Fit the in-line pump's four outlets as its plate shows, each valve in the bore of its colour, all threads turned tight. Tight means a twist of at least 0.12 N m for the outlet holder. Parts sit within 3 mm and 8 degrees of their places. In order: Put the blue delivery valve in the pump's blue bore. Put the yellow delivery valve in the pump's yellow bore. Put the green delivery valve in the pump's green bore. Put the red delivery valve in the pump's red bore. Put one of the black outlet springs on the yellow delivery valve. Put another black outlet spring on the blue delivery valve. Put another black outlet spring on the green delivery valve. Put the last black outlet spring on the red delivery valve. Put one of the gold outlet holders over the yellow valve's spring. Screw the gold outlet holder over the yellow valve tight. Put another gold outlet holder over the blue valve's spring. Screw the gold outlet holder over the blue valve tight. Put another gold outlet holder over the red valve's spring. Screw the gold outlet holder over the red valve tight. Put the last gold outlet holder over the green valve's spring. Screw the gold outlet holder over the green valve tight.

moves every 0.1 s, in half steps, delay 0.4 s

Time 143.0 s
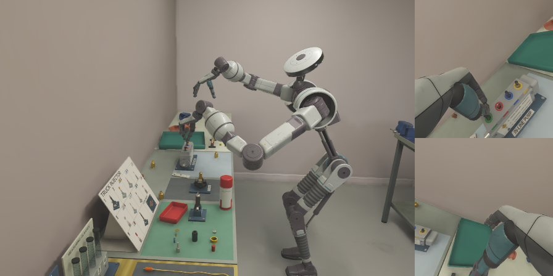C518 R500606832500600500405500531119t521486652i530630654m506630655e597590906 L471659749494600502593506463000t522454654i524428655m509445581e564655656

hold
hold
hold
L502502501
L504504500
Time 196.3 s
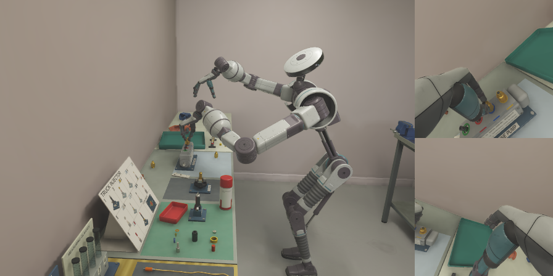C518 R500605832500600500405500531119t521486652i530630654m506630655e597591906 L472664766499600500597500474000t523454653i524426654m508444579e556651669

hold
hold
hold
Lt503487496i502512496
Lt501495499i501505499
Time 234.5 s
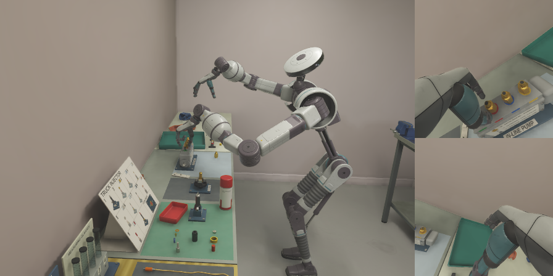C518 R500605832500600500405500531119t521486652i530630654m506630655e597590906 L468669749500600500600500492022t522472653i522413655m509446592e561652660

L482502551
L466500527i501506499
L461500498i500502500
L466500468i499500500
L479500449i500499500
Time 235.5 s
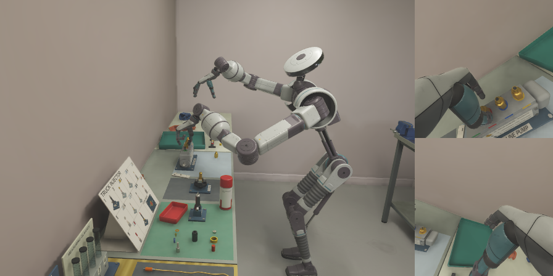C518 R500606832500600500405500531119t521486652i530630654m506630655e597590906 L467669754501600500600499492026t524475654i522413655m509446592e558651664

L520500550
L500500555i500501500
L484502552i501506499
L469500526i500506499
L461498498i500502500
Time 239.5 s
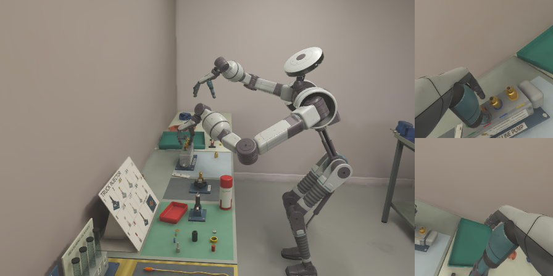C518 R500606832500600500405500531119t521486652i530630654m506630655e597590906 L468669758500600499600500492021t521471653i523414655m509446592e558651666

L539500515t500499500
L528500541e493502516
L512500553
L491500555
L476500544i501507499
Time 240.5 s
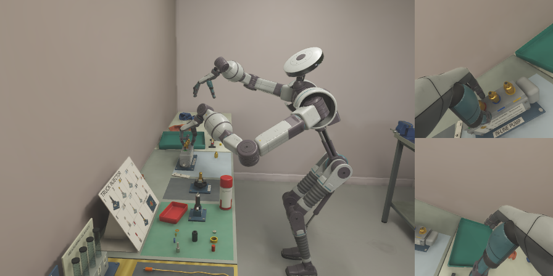C518 R500606832500600500405500531119t521486652i530630654m506630655e597590906 L472669759500600500600500492021t521471653i522413655m509446592e559652665

L525502458t497494499e520502454
L536502487e515504470
L539502515t500499500e508506492
L528500541t500501500
L511500555t500501500
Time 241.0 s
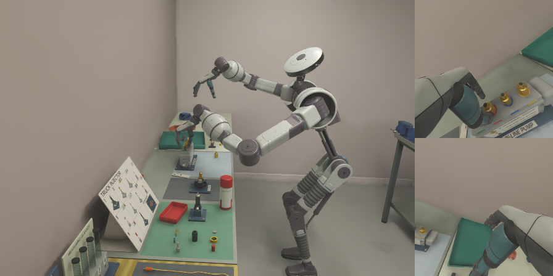C518 R500605832500600500405500531119t521486652i530630654m506630655e597590906 L467669750500600500600500492023t522473654i523413655m509446592e560652661

L491502555
L475502542i501507500
L463500510i500503500
L462498483i500501500
L472498459
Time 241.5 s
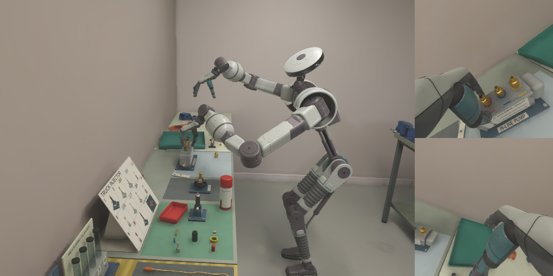C518 R500605832500600500405500531119t521486652i530630654m506630655e597590906 L474669754500600500600500493024t521471653i522407655m509446592e561653661

L488500447i500499500
L508500447e519498452
L525502458t497494499
L538502488
L541502516t500499500
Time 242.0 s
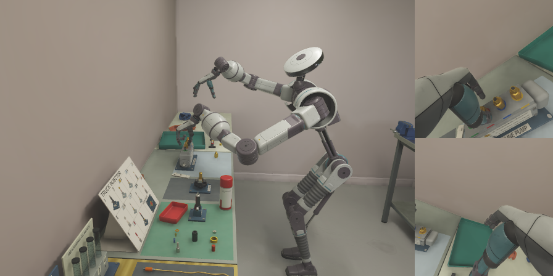C518 R500605832500600500405500531119t521486652i530630654m506630655e597590906 L467669756501600500600499492024t523474654i523414655m509446592e558651665

L528500541
L511500555
L491500555
L475500542i501507499
L462498512
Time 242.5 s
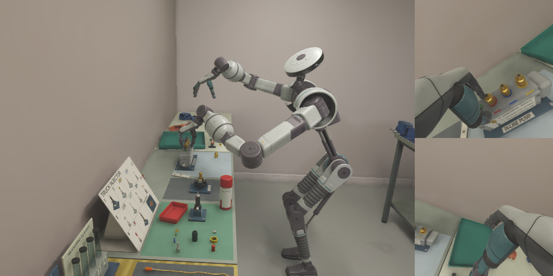C518 R500605832500600500405500531119t521486652i530630654m506630655e597590906 L473670749500600500600500492021t521471653i523413655m509446592e562653657

L462500483i500501500e494486499
L472500459e504488476
L488500447
L509500445
L522500455t496494499
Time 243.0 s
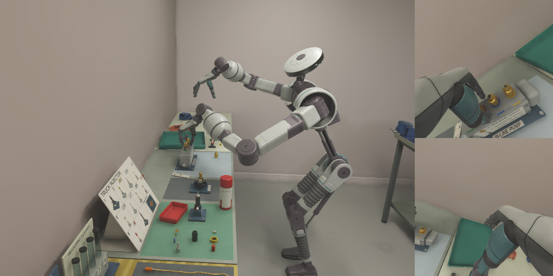C518 R500606833500600500405500531119t521486652i530630654m506630655e597590906 L470670759500600499600500492021t521471653i523413655m509446592e558652667

L519502476
L509502493t500499500
hold
hold
hold
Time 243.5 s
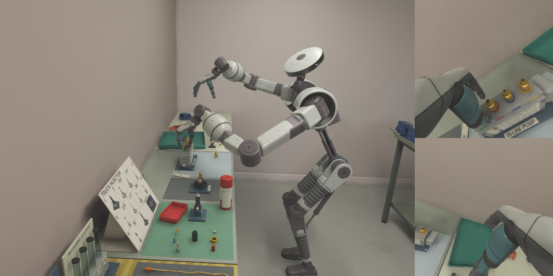C518 R500605832500600500405500531119t521486652i530630654m506630655e597590906 L468669748500600500600500492022t521471653i523413655m509446592e561651658

L502500512500512500500
L503500523500526500500
L502500531500532500500
L502500529500530500500
L500500520503520499500
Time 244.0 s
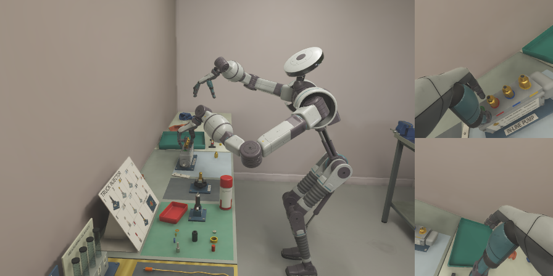C518 R500606832500600500405500531119t521486652i530630654m506630655e597590906 L470670747500600500600500492021t521470653i523413655m509446592e562652657

hold
L500500500
hold
hold
Lt500496500i500504500
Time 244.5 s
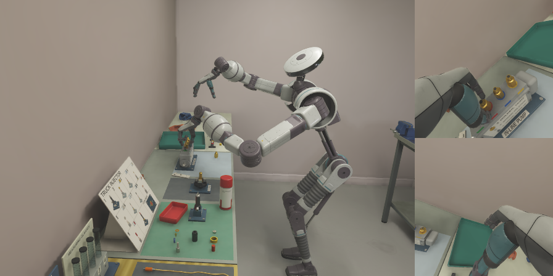C518 R500606832500600500405500531119t521486652i530630654m506630655e597590906 L470670753500600500595500470021t521470653i523413655m509446592e561651658

Lt500495500i500505500
Lt500495500i500505500
Lt500495500i501505500
Lt500496500i501505500
Lt500496500i501505500
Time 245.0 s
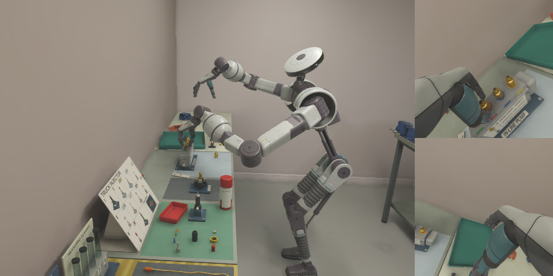C518 R500605832500600500405500531119t521486652i530630654m506630655e597590906 L470670754500600500595500470018t521468653i523415655m509446592e561651658

Lt500499500i500501500
Lt501487496i502514496m500500498
Lt503473491i505526490m500500496
Lt504464485i506535484
L500500500500506500500m500500496
L500500500499514502500t506465486i504534485m500500496
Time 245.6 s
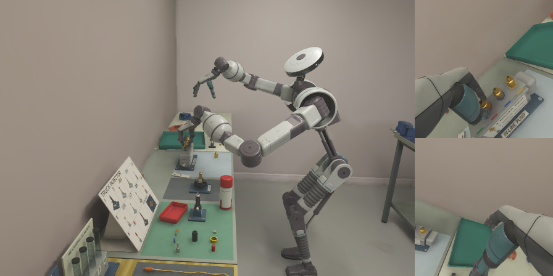C518 R500605832500600500405500531119t521486652i530630654m506630655e597590906 L470669753500600500595500470010t521463654i524421655m509446592e561651658

L500498500499522502500m500500496
L498498499500524500500t508465486m500500496
L498500499501524498500e498488488
L498500499501524498500m500500496
L498500499500526500500
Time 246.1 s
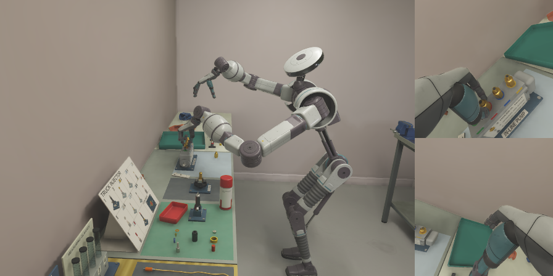C518 R500605832500600500405500531119t521486652i530630654m506630655e597590906 L470670754500600500594500466005t519460653i525424654m509446586e562651658

L500500500500526500500
L500500500500526500500m500499498
L500500500500526500500
L500500500500526500500
L500500500502524501500
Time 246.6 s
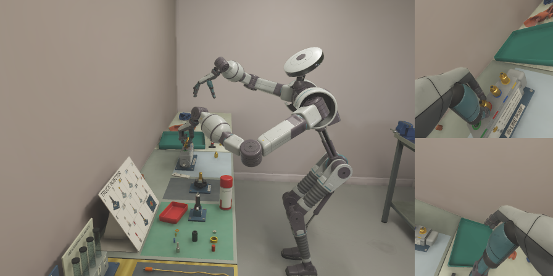C518 R500605832500600500405500531119t521486652i530630654m506630655e597590906 L470670754500600500586500449006t521461653i524424654m509446581e561649655

L500500500503524499500
L500500500501526498500
L499500502500526500500
L499500502500526500500
L501500503500520500500
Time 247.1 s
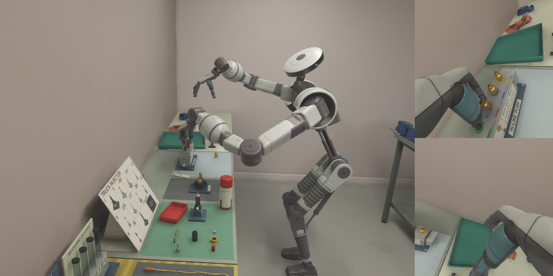C518 R500605832500600500405500531119t521486652i530630654m506630655e597590906 L470670753499600500571500430007t522461653i524423654m509445579e561648655

hold
hold
hold
hold
Lt501480493i504520493
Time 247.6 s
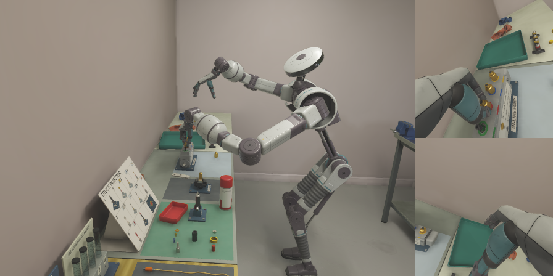C518 R500605832500600500405500531119t521486652i530630654m506630655e597590906 L470670753500600500555500417007t524461653i524423655m509445579e560647656

Lt500498500i500502500
Lt500501500i500499500
hold
Lt500500499i500500499
Li500499500
L500500500t501503500i500496500
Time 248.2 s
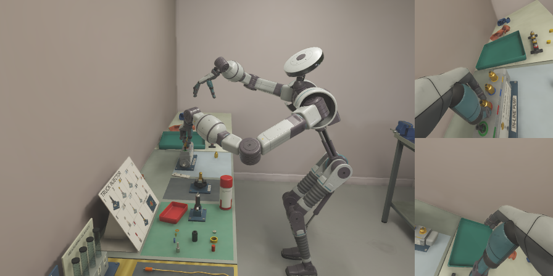C518 R500605832500600500405500531119t521486652i530630654m506630655e597590906 L470670754500600500554500416010t524463654i523422655m509445579e560647656

Lt500508500i499491500m500501506
Lt499511500i499490500m500502509
Lt498507500i499494500m500502509
Lm499500507
Lm499499505
L500500500500494500500
L500500500500482500500m500499502
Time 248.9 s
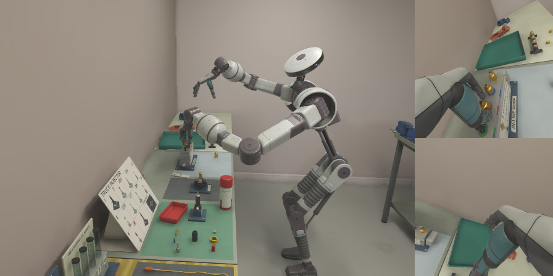C518 R500605832500600500405500531119t521486652i530630654m506630655e597590906 L470670754500600500554500416019t524469653i523415655m509446582e560647656

L500500500500470500500
L500500500500464500500
L501500498500464500500e503500493
L501502498500466500500
L500500500500466500500
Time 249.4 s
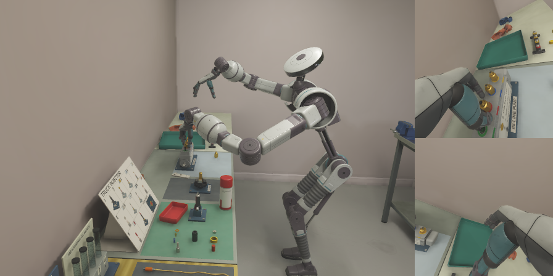C518 R500605832500600500405500531119t521486652i530630654m506630655e597590906 L470670754500600500558500419026t522474653i522410655m508446592e560647656

L502502501500466500500
L500500500499464502500
L500500500499464502500
L500498500499466502500
L500500500498466499500
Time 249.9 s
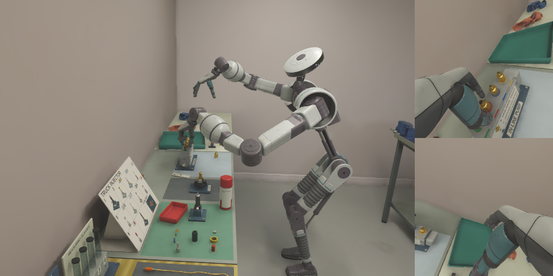C518 R500605832500600500405500531119t521486652i530630654m506630655e597590906 L470670753501600500580500440026t522474653i522410655m508446592e561648654

L500500500498466499500
L501500503498466499500
L502500501497464501500
L502500501499464502500e491500520
L500500500499466502500
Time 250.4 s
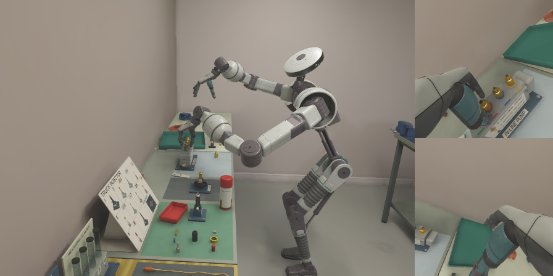C518 R500605832500600500405500531119t521486652i530630654m506630655e597590906 L470670753500600501595500468026t522474653i522410655m508446592e561651657

L498500499498466499500
L500500500498472499500
L499500502500484500500
L500500500
hold
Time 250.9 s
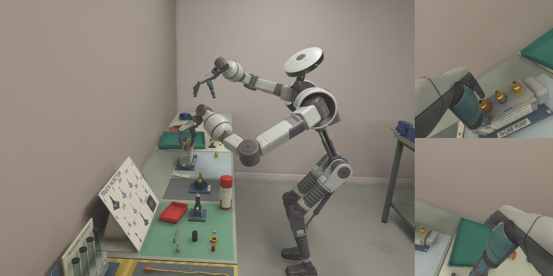C518 R500605832500600500405500531119t521486652i530630654m506630655e597590906 L470670753500600501600500498026t522474653i522410655m508446592e559652662

hold
Lt499499500i500501500
Lt499495500i500505500
hold
Lt500495500i500505500
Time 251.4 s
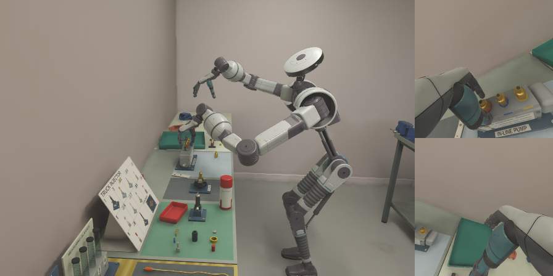C518 R500605832500600500405500531119t521486652i530630654m506630655e597590906 L470670753500600501599500512026t522474653i522410655m508446592e559652665

Lt500496500i500505500
Lt500496500i501505500
Lt500496500i501505500
Lt500496500i501505500
Lt500496500i500505500
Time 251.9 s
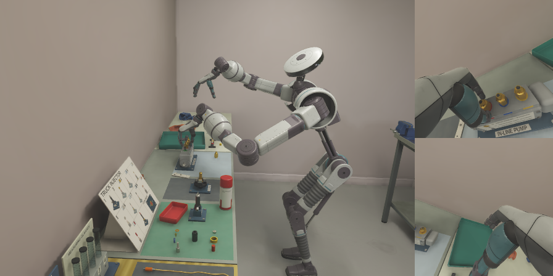C518 R500605832500600500405500531119t521486652i530630654m506630655e597590906 L470670753500600500599500511018t521469653i523416655m508446592e558652665

Lt500496500i499500500
Lt500499500
Lt501489497i502514496m500500499
Lt502476492i505528490m500501496
Lt504465485i507538483
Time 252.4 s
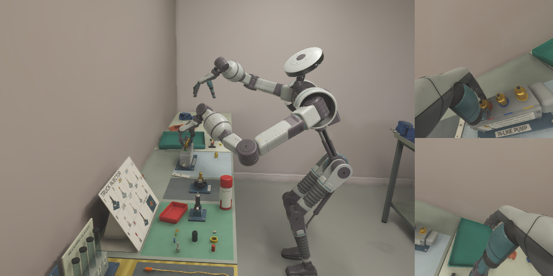C518 R500605832500600500405500531119t521486652i530630654m506630655e597590906 L470670753500600500599500511010t521464653i523421655m508446593e558652665

Lt504466486i507536484m500500496
L502500501498510499500t503466486i506536484m500500496
L500500500498518499500m500500496
L500500500500524500500m500500496
L499500502500526500500
L501500503500522500500m500500496
L501500503501514498500
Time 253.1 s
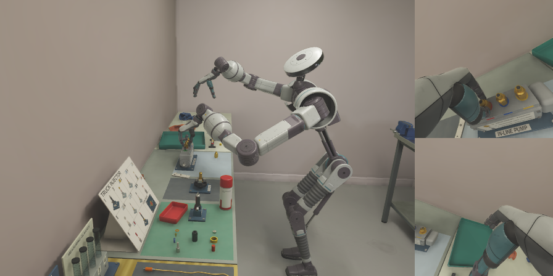C518 R500605832500600500405500531119t521486652i530630654m506630655e597590906 L470670753500600500600500510006t522460653i524423655m508446587e559652665

L501500503503510499500m500499497
L501500503501510498500
L501500503500510500500
L501500503500510500500
L501500503502510501500
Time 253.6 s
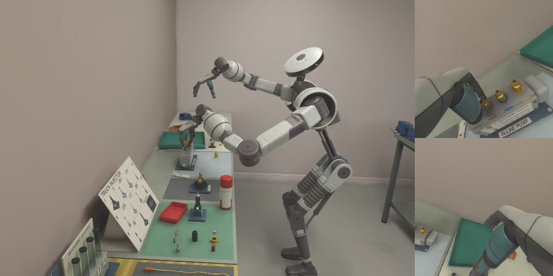C518 R500605832500600500405500531119t521486652i530630654m506630655e597590906 L470670753500600499600500493006t524460653i524423655m508446581e560651662

L501500503501510498500m500499499
L501500503501510498500
L500500504501510498500
L500500504500510500500
L500500504500512500500
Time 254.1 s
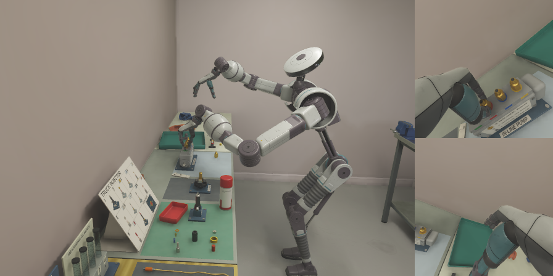C518 R500605832500600500405500531119t521486652i530630654m506630655e597590906 L470670753500600499599500486007t524460653i524423655m508445580e560651660

L501500503500516500500e501492487
L501500503503522499500t498466486i506537483
L500500504501526498500
L500500504501526498500
L502500505500522500500
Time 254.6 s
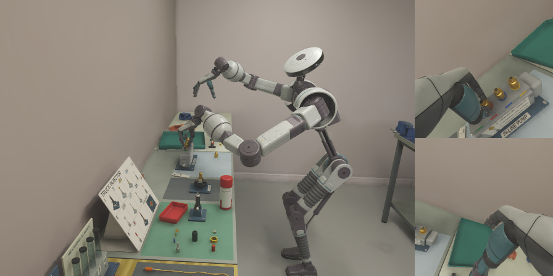C518 R500605832500600500405500531119t521486652i530630654m506630655e597590906 L470670753500600499598500478007t525460653i524423655m508444579e561651659

L500500500500494500500
hold
L501500503
hold
hold
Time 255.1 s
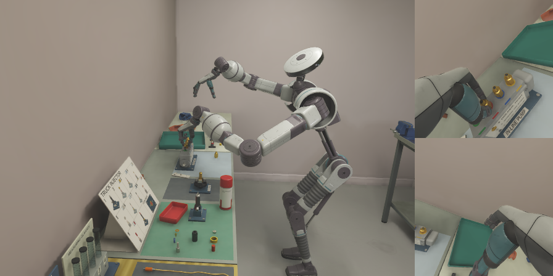C518 R500605832500600500405500531119t521486652i530630654m506630655e597590906 L470670753500600499592500462007t526460653i524423655m508444579e561649656

Lt497466486
hold
hold
Lt498482494i503520493
Lt501500500i500501500
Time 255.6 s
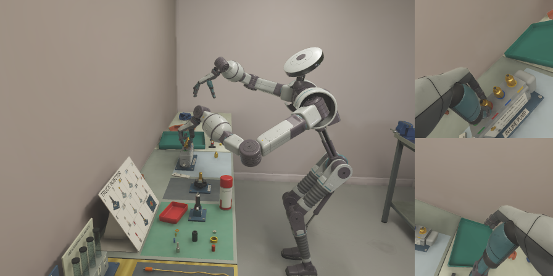C518 R500605832500600500405500531119t521486652i530630654m506630655e597590906 L470670753500600499595500468007t525460653i524423655m508444579e561650657

Li500499500
Lt500501500
Li501500500
Lt500501500i500500499
Lt500504500i500496500m500500501
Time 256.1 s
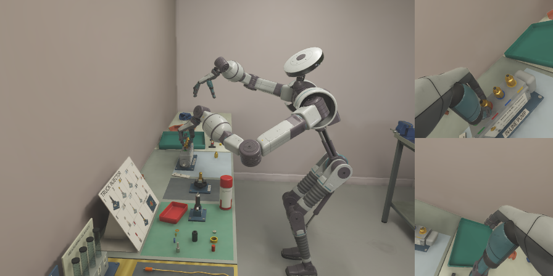C518 R500605832500600500405500531119t521486652i530630654m506630655e597590906 L470670753500600499595500467009t525462653i524422655m508444579e561650657

Lt498509499i499492499m500501506
Lt497509500i498491500m500500507
Lt497505500i498496500m500500507
Li499499500m500500507
Li500501500m500502505
L500488500m500501504
L500466500
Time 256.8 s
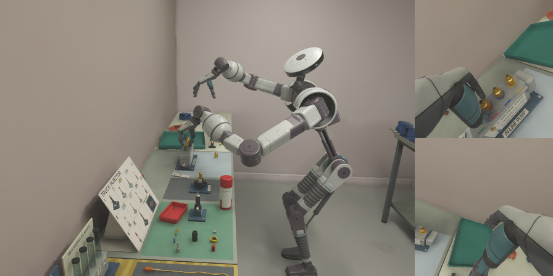C518 R500605832500600500405500531119t521486652i530630654m506630655e597590906 L470670753500600499594500467022t523471653i523413655m508445584e561650657

L507440505500498500500m500500502
L523428512500496500500
L549442528501494503500
L577480544501490503500e499504506
L594520554499488502500
